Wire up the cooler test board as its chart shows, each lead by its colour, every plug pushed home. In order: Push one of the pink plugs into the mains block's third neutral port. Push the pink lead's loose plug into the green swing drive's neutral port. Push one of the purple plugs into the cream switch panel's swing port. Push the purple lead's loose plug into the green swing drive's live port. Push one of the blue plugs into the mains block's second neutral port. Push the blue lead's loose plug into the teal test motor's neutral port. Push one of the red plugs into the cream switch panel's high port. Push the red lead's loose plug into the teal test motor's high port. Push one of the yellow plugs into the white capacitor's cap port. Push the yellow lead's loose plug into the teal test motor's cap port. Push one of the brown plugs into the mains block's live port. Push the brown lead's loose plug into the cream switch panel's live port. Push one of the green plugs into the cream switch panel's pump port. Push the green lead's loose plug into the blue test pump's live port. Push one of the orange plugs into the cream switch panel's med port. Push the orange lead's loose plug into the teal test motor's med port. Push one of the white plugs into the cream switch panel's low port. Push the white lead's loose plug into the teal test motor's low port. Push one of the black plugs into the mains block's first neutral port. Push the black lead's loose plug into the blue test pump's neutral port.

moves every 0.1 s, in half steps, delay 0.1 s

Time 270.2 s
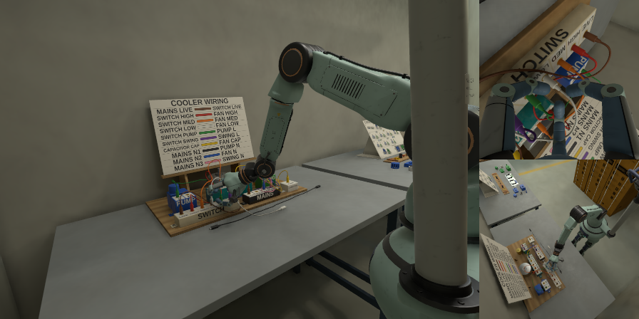C512 R471585474421553529452415523027t500474635i517510633m483510632e545473426

R553448481501492492500t500505498
R551448482500484485500t500506498
R545458486498478478500
R539474490498474473500
R536484495499474471500
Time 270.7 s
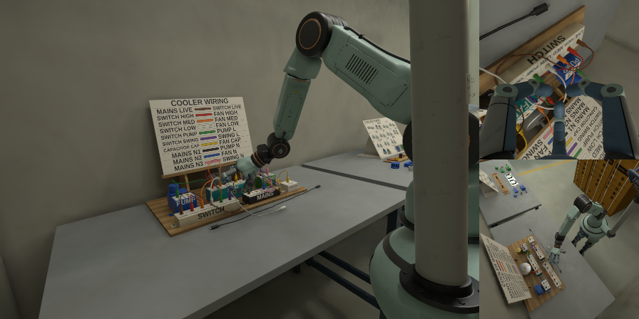C512 R484573469426565518437424515023t500480633i517510633m483510632e555458421

R539490501499476471500
R540496503499476470500
R540502503499478470500
R539504505500480468500
R539506505501480466500
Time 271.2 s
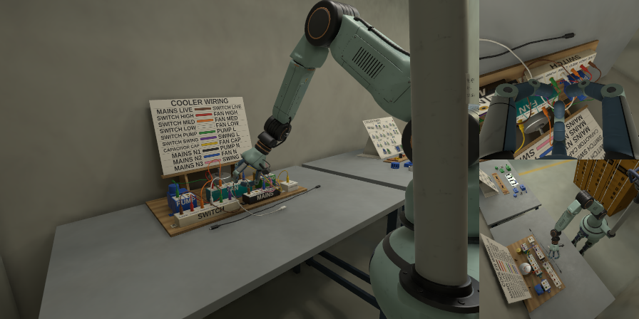C512 R495573469444583503417444500023t500480633i517510633m483510632e560455419

R539506505503480467500
R539508505503480467500
R536510506503480467500
R536510506505480465500
R535512505507482466500
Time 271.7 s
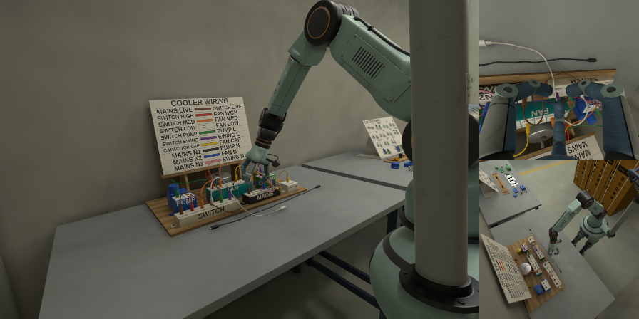C512 R505575470468595498407468483023t500481633i517510633m483510632e559455419

R534512507507482466500
R534514507510482465500
R534514507510482465500
R532518506511484468500
R529520508513484468500
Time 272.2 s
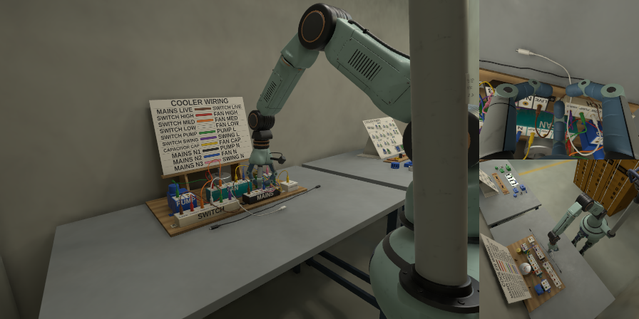C512 R515579472498600502406499466023t500481633i517510633m483510632e555457419

R529522508514482467500
R527526509514482467500
R524530510515482469500
R522532509516482470500
R520534508516484472500
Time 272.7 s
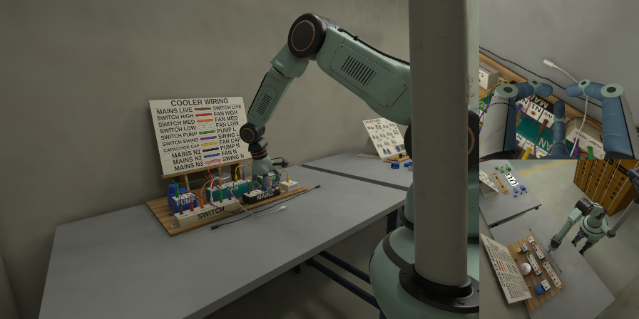C512 R524586475525595516417530452023t500481633i517510633m483510632e548462419

R514532508514486476500
R513532510510490485500
R513534510506492491500
R509522506504496495500
hold
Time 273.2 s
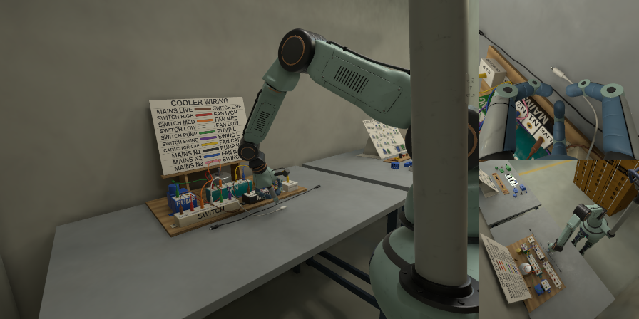C512 R529594477538589527429546448023t500481633i517510633m483510632e542470421

R500500500500500500500
hold
R500500500
R501502498
R510518502
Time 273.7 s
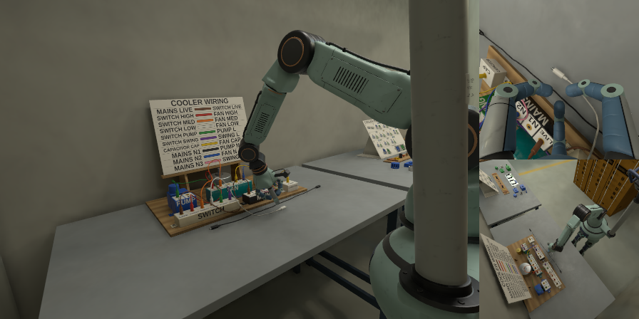C512 R529595477538588528429547448023t500481633i517510633m483510632e542470421

R519536506
R523548507
R521550506500498500500
R514544502
R506530500
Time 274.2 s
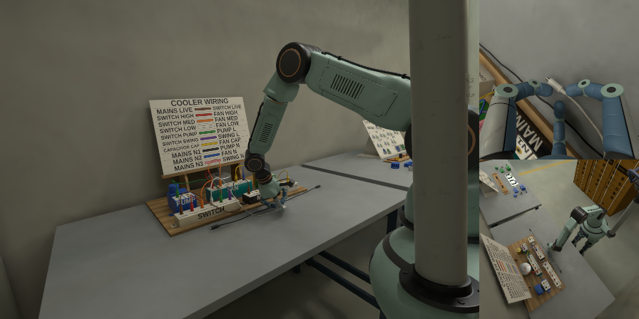C512 R534606478538588528429547447023t500481633i517510633m483510632e541476425

R502514501
Ri500501501
Rt500501500
Ri500502502m499501502
Rt500505500i496500502m503499502
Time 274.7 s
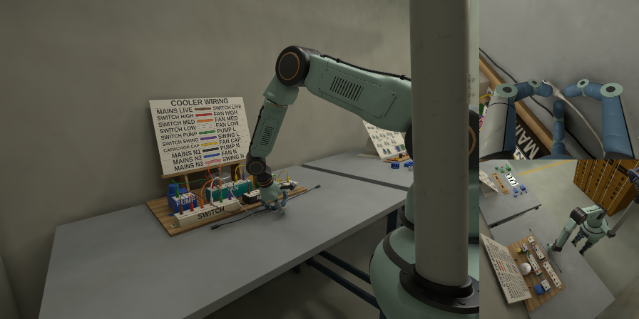C512 R534607478537588528429547447021t500480633i516508632m484509631e541478426

Ri496499501m503499501
Rt500505500i496499501m504499501
Ri496498500m504498500
Ri496498500m504498500
Ri496498500m504498500
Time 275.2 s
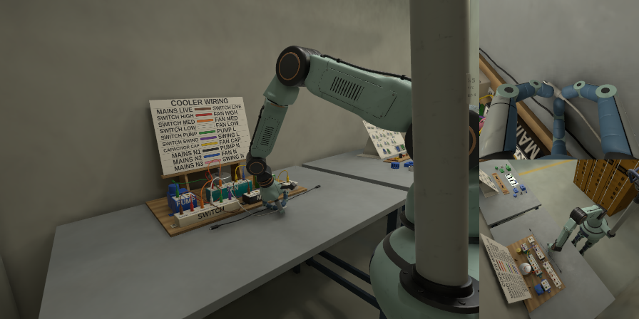C512 R534607479538588528429547448013t500482632i511506633m489506633e541478426

Rt500499500i496498500m504498500
Ri496498500m500501500
Rt500505498i494497495m506497495
R500508500t500511495i488494490m513494490
R500504500t500514492i483491484m518491485
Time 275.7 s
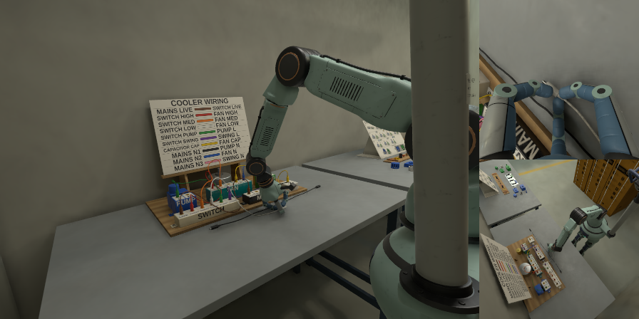C512 R534608478538588528429547447010t500482631i508504633m490505632e541478426

R498492499t500512494
R497472497499502502500t500507498m517493486
R494454493500506511500i482493486
R492446493501510518500t500506498m518493486
R493444495501516524500t500506498i481493485
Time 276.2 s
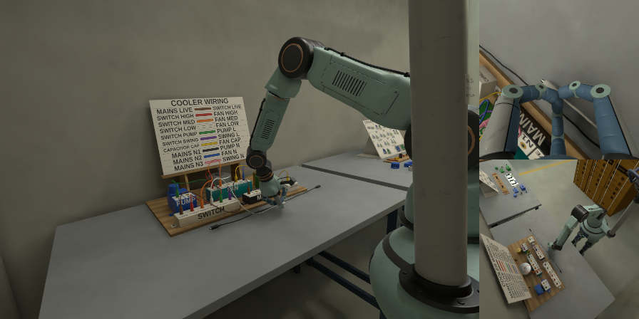C512 R533601478534590527425543450001t500491627i508501632m491502632e543473424

R493446495499518530500t500507497
R492446499498518532500i481492484m519492485
R489446500498520532500t500507496i480492483m519492484
R488450504499520530500t500508496
R484452507498518532500
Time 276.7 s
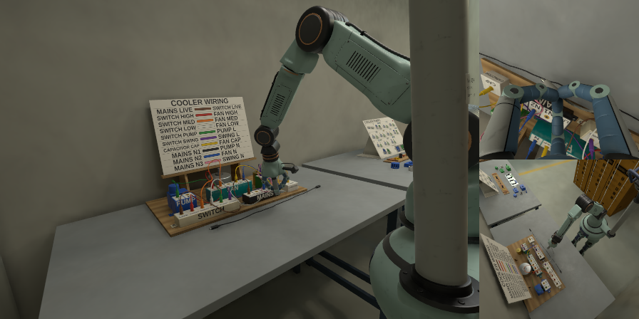C512 R529584477510597523407518466001t500491629i508501633m492502633e555456418

R482452512498518532500
R481452516498520532500m520491483
R477458519498520532500t500508495i479491482
R474460522500518532500
R472464526500518532500
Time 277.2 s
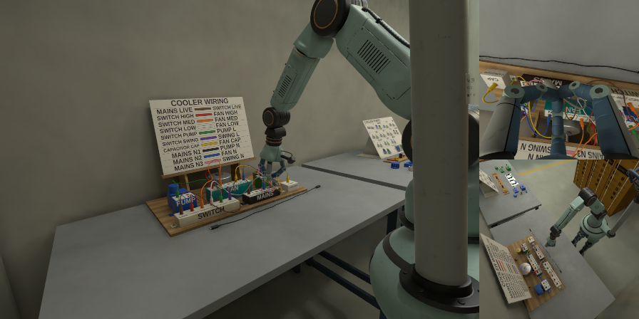C512 R523573482488597523402492483001t500492629i508501634m492502634e562450415

R471466529500518532500
R468472532500518532500
R464476531500518532500
R462480530500520532500
R461484532500520532500
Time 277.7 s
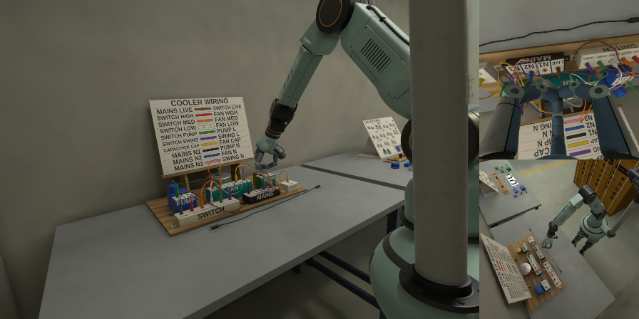C512 R514564490465589528407463500001t500492629i508501634m492502634e565449415

R459488533500518532500
R459492531500516532500
R459496531500518532500
R459498533502518531500
R459500531502518531500
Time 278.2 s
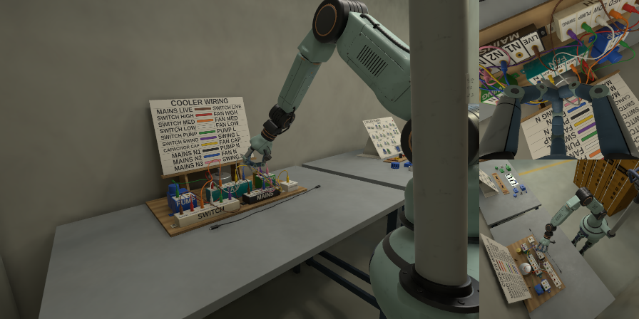C512 R503562499446577536423439516001t500492629i508501634m492502634e564453420

R459502531500518532500
R457506532500520532500
R456508534502520533500
R453512535502520533500
R451520536501518530500
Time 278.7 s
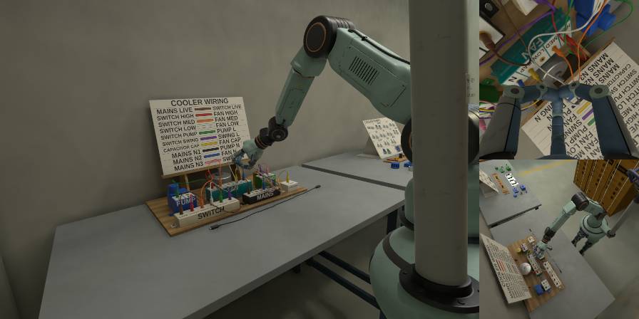C512 R490564509434557548450418528001t500492629i508501634m492502634e559463427

R452538534501510520500
R458552528501504509500
R474552515
R490542504
R498524499
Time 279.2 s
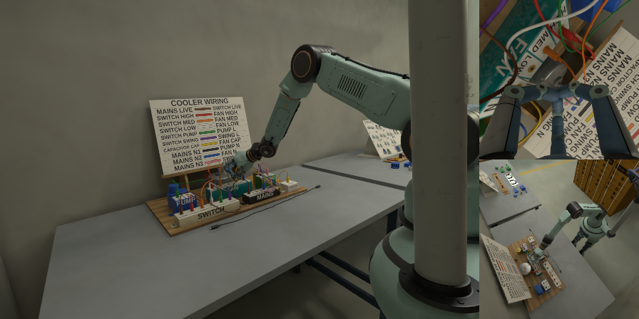C512 R482575516431551552459414531001t500492629i508501634m492502634e553476433

hold
hold
R499504497502500501500
R499510497
R499514497503500499500
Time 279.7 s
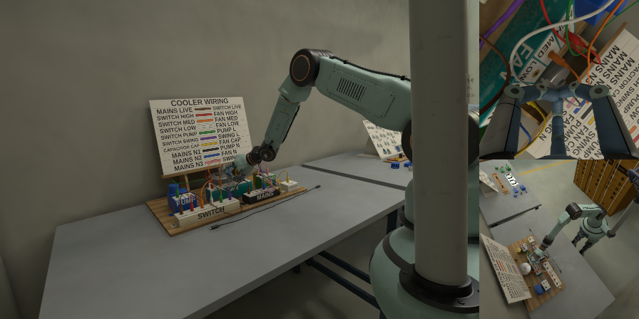C512 R481577515431550552459414530001t500492629i508501634m492502634e552478434

R498514499
R500512500
R500510500
R500510500
R500514500
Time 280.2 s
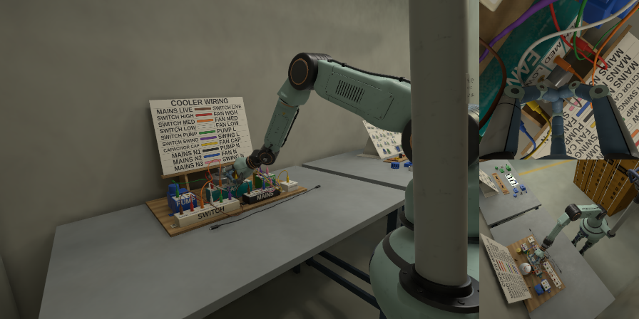C512 R481580515431550552459414529001t500492629i508501634m492502634e551480435

R500518500499500497500
R500520500496500494500
R500522500m521491482
R500524500t500508494
R500526500t500508495
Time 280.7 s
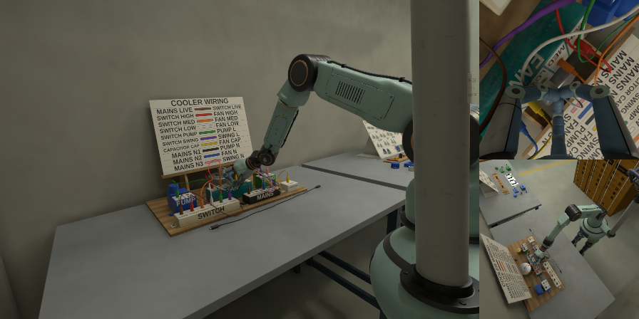C512 R481583515432552552457415530000t500493629i508503634m492503634e551482436

R500522500i478490481
Ri478489481m521489482
hold
R499516502t500508494
R499510502
R499506502
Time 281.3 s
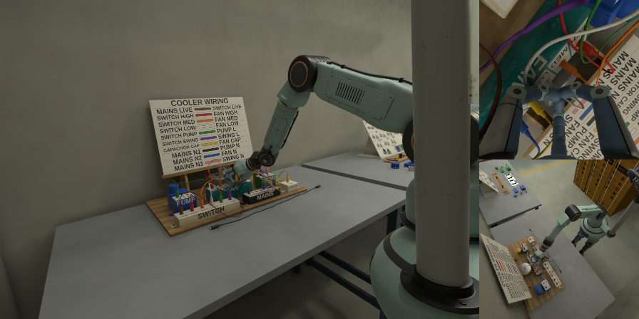C512 R481583515432552552457415530000t500494630i508503635m492504634e551482436

R497502501
Rm522489481
R499502502500500500500
Ri477489480
hold
R500504500i478489480
Rt500504496i484493486m515493486
Rt500495500i498501494m502501494
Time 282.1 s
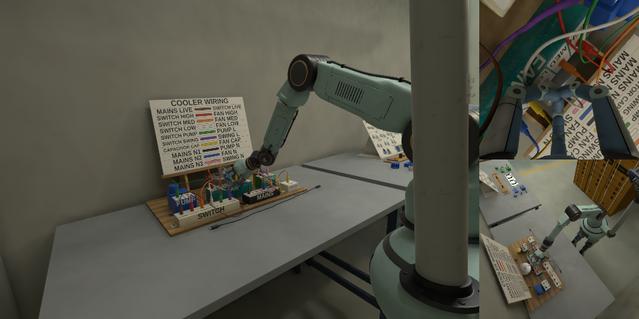C512 R481582515433553552457415531000t500493630i508502635m492503635e551481435

Rt500489503i507507498m493506498
R500502500t500488504i509508499m491507499
Rt500487504i509507500m491507500
Rt500489503i504503500m496503500
Rt500490503m499501500
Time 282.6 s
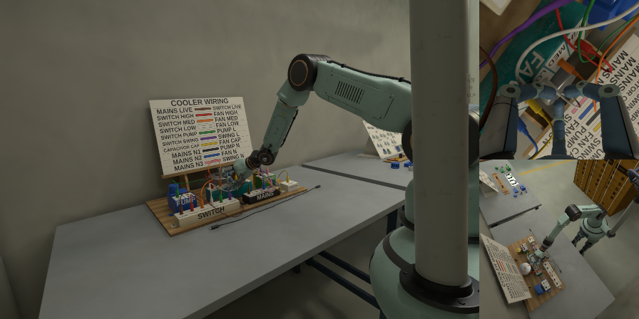C512 R481582515433553552457415530018t500485631i515509633m484509632e551481435

R503508499t500490503
R509498493i500499500
R519484486t500490504
R533468477
R546452467501500498500
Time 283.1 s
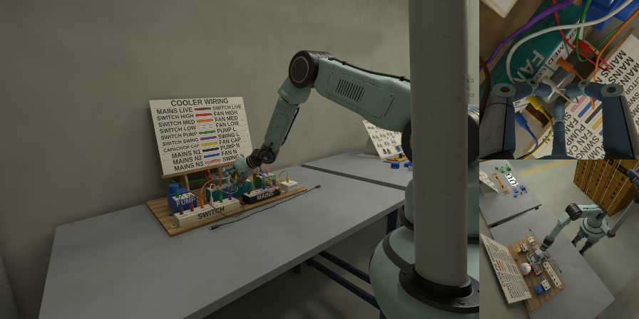C512 R484579513433553552457415531026t500475634i517509632m483510632e553475433

R556444458500494489500t500501500
R560440453499488482500t500503500
R560442453498482473500t500504499
R554448457498480469500t500505498
R551452460499480470500t500504498
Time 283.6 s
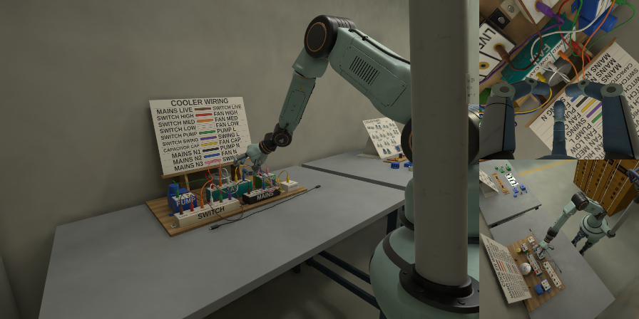C512 R499564501437563545442423526025t500477634i517509632m483510632e564455422

R547456465499482471500t500503499
R546464471498484473500
R550470477498486473500
R559478487498486473500
R567486499499484471500
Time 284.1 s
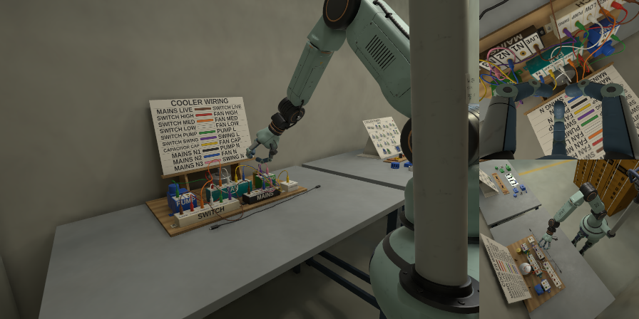C512 R511554493447576537423438517023t500481633i517509632m483510632e570446413

R574502515499482470500
R577514529498480467500
R572526540499480465500
R569530547499482465500
R567532549501482466500
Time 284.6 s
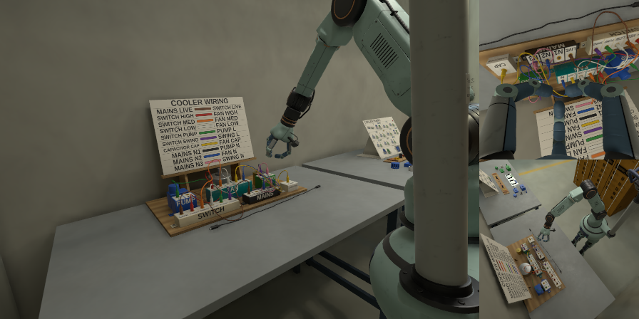C512 R533556499466590528406465500023t500481633i517509632m483510632e574447417

R565534548500480468500
R563534547500480468500
R565534548501482466500
R566534546501482466500
R563534547501480466500
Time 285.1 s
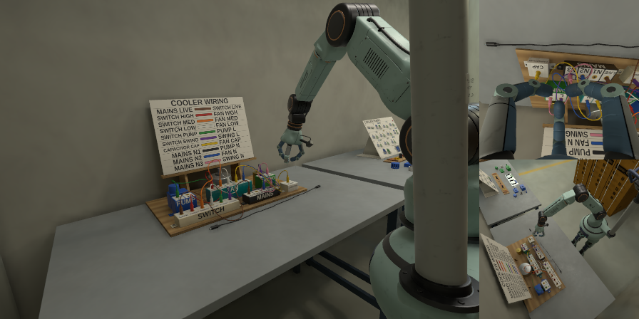C512 R549565511487596523402491483022t500481633i517509632m483510632e575455426

R561532546500480468500
R563534547500482468500
R563538547501482466500
R560542544501480466500
R556546542502480468500
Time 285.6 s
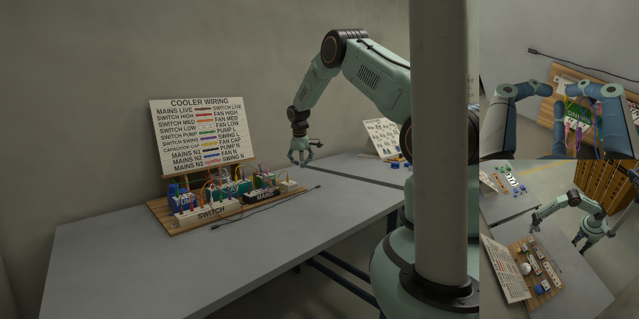C512 R568574523513597522408520465022t500481633i517509632m483510632e575467437

R553552541502480468500
R544558535502482468500
R536560529502484473500
R526554521503488482500
R518542514502494490500
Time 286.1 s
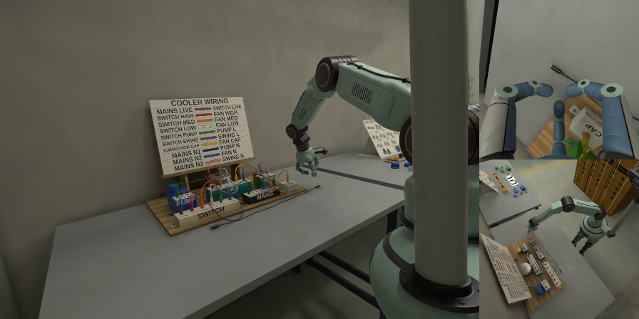C512 R582589533535590526425543450022t500481633i517509632m483510632e574483446

R508522507
R503508503
hold
hold
R506518502
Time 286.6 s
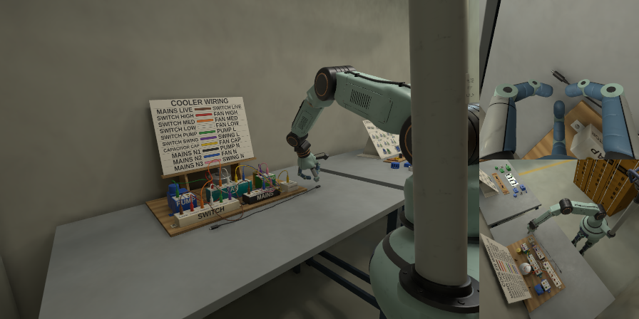C512 R584595535538588527428547448022t500481633i517509632m483510632e574488448

R513538505
R519550508
R516550509
R509540506
R504530502
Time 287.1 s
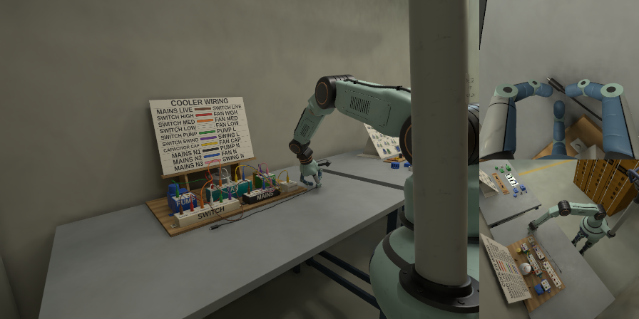C512 R588606536538588527428547448022t500481633i517509632m483510632e575498451

R500516500
Ri500501501
Rm500501502
Ri500502501
Rm499502502
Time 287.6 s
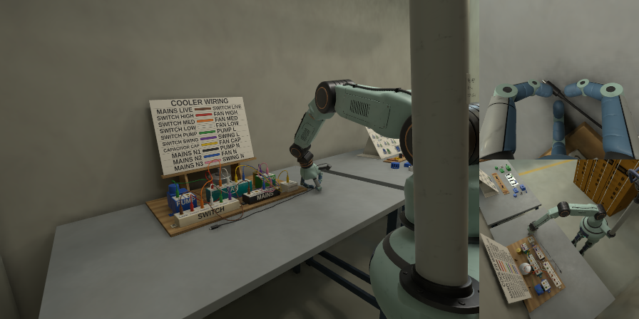C512 R588607537538588528428547448021t500481632i517508632m484508631e575498452

Ri500503501m499502502
Ri500503502
Rt500505501i496500502m503500502
Ri496499501m503499501
Rt500505500i495499500m504499500
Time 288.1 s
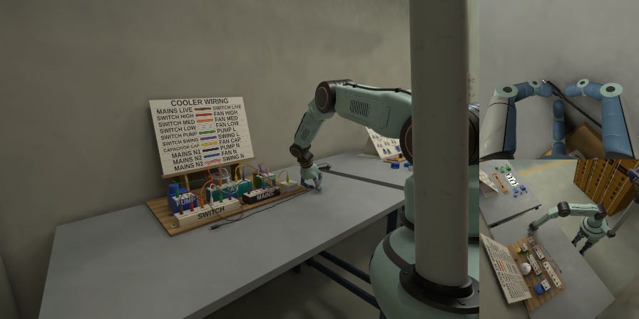C512 R588607537538588528428547448020t500481632i516508632m485508632e575498451

Rt500504500i495498500m505498500
Rt500504500i495497500m504498500
Ri496497500m504497500
Ri495497500m504497500
Rt500504500i500500499m502499500
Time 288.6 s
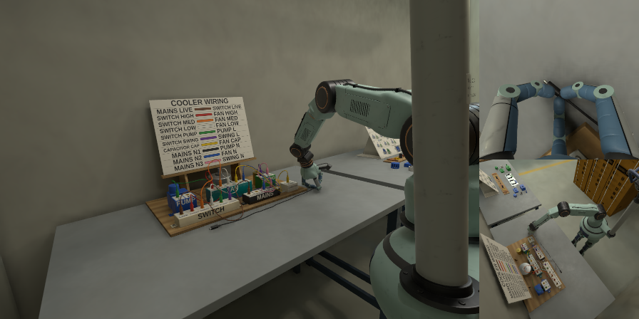C512 R588607537538588528428547449009t500484632i509505633m490506633e575498452

Rt500505500m500500499
Rt500502499i494497496m505498497
Rt500505497i489494493m509495493
Ri490495494m509495494
R500506500i489495493m510496493
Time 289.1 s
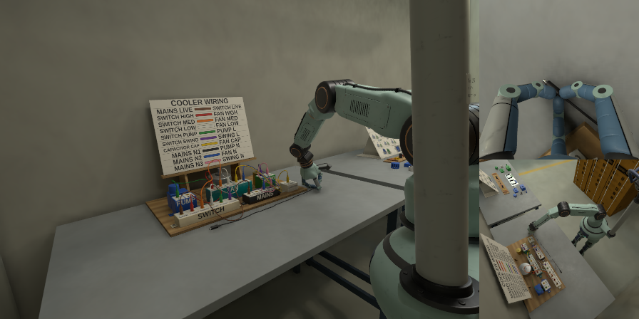C512 R588607536538588528428547448006t500487630i509503633m491503633e575498451

R499490497m510496493
R495468496499500502500t500503499i488495492m511496492
R491438494500504506500i488495491
R492420488500506511500t500503499i487496491m513496491
R509410484500510517500t500504499i486495490
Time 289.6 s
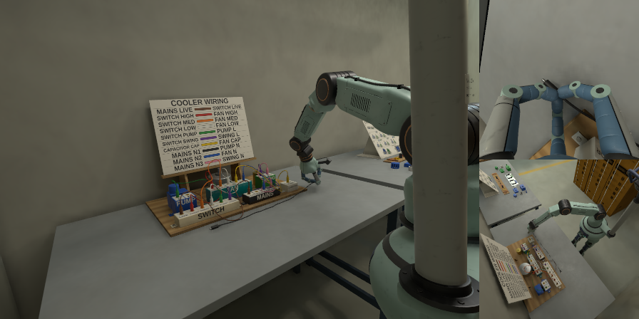C512 R586595535535590527425544450002t500490629i508501633m491502632e576488448

R530410480500514522500m514495490
R564430476500514522500t500505498i484494488m515494489
R590456474500514522500m516494488
R603480475497514523500t500506497i483494487m517494487
R607490476499514523500t500507496i482493485m518493486
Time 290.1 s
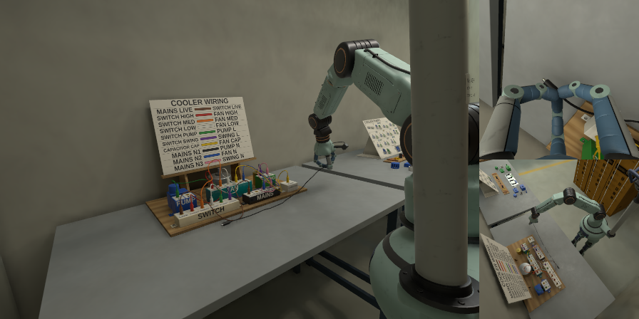C512 R604580529519595524412528461001t500491629i508501633m491502633e590471442

R609496477500514522500
R609498477500512522500t500508495i480492484m519492484
R607498476500512522500i479492483m520492483
R607498476500514522500t500509494i479492482
R609496477500514522500i479491482m521492482
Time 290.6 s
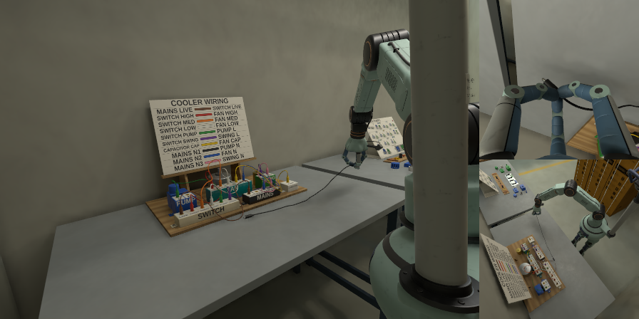C512 R634579522502597523404509473001t500491630i508501634m492501634e610469439

R607496476500514522500
R604494471500514522500
R590494465500514522500m521491482
R515492467500514522500
R435492474502514522500
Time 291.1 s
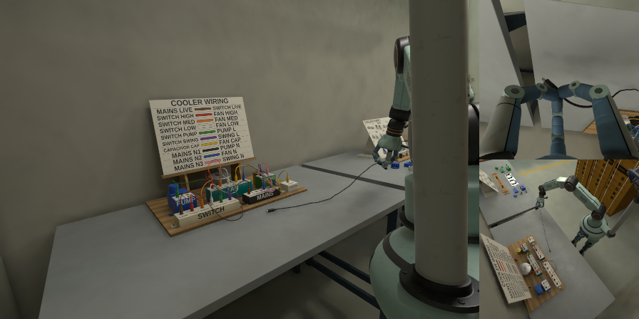C512 R657577515487596524402491485001t500491630i508501634m492501634e626472436

R396490480501514520500
R390492484500514522500i478491481
R391494486500512522500
R393494487500512522500
R391494486499514523500
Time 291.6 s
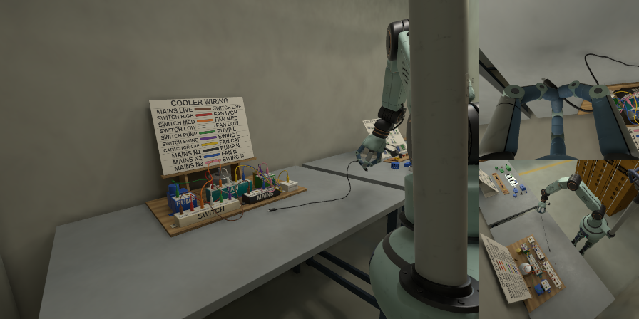C512 R625575510471591528405470499001t500491630i508501634m492501634e615461432

R393494487501514524500
R394494485502512522500
R394492485500512522500
R393492487499512523500
R393494487501512524500
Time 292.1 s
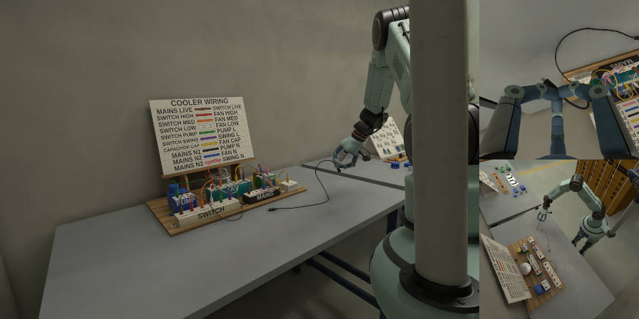C512 R598573506458585533412453510001t500491630i508501634m492501634e606456429

R391494486501514524500
R394494485502514522500
R394492485502512522500
R393492487502512522500t500510493
R393494487501514524500
